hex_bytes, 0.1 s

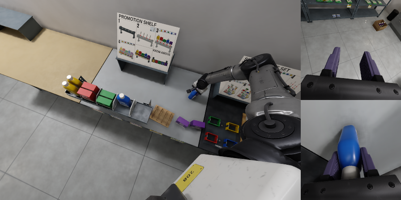R 364 884 416, 0 100 0, -58 0 82, 39. L -560 518 -568, -71 46 -53, -64 -13 75, 44. Base. Head -40 69. Camera 1800, 0 93 36, 100 0 0

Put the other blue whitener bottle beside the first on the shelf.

8038017EA800800800FF4800800800800800800877800800800800800
